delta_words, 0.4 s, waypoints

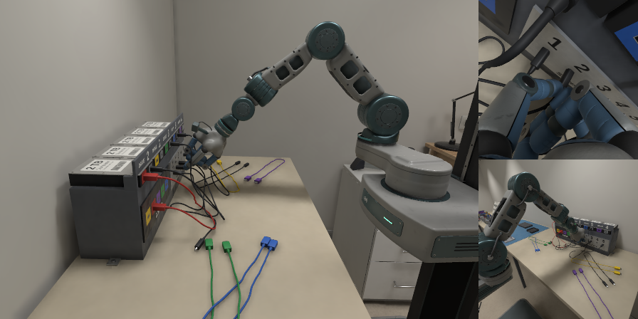R -157 341 911, -67 74 3, 5 1 100, 0, tips 0 -5 155, -23 0 95, 0 9 155, 16 0 125. Base. Camera 434, 1 33 95, 100 -3 0

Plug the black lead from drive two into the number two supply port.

R right 6 up 1 near 1 tipleft 1t500513492i500500501m500489494r502500498 B500500501
